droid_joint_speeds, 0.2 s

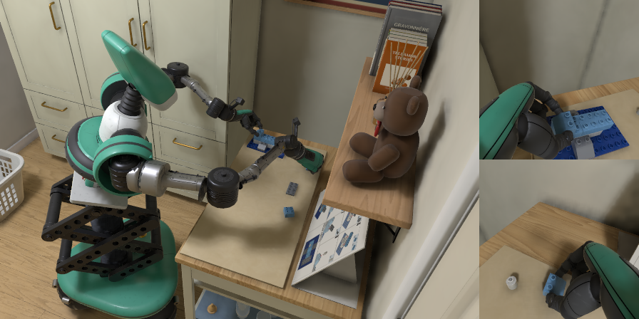R joints 109 27 -93 71 58 -53 91, 774 -73 35, 20 43 -88, 90 -43 -1, 15, tips 15 25 124, 15 65 125, 7 45 63, -10 42 56, -22 42 51. L joints 96 50 -80 125 28 -90 140, 605 125 69, 55 -38 -74, -58 -81 -2, 13, tips 18 -28 124, 18 -69 125, 6 -45 62, -10 -43 56, -22 -42 51. Torso joints 94. Base. Camera 219 -1163 1057, 18 74 -65, 98 -20 5

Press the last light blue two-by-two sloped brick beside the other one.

[0.19, 0.14, 0.01, 0.28, 0.60, 0.20, -0.77, 1.00, 0.000, 0.000, 0.000, 0.000, 0.000, 0.000, 0.000, 0.000, 0.000, 0.000, 0.000, 0.000, 0.000, 0.000, 0.000, 0.06, 0.00, 0.06, 0.05, 0.08, -0.08, -0.03, 0.85, 0.000, 0.061, 0.015, 0.002, -0.060, 0.015, 0.000, 0.000, 0.000, 0.000, 0.009, 0.000, 0.000, 0.000, 0.000, -0.004, 0.000, 0.000, 0.00]
